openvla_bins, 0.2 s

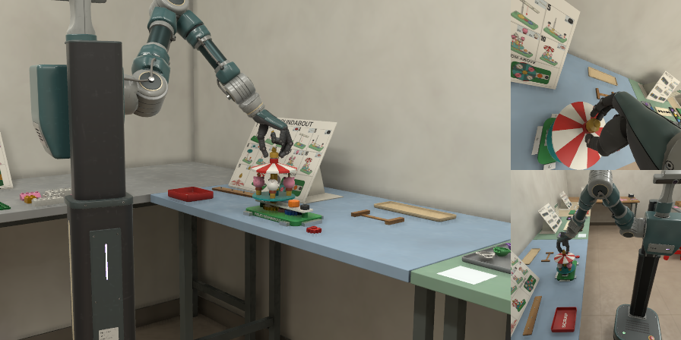R 56 -51 1895, 0 99 16, 99 -2 16, 32, tips 15 23 124, 24 71 125, 6 70 125, -10 40 62, -21 39 56. Base. Camera 424, 0 -99 -15

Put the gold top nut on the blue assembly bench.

129 128 127 129 209 141 88 128 128 129 128 128 128 128 128 128 128 128 129 128 128 128 128 128 128
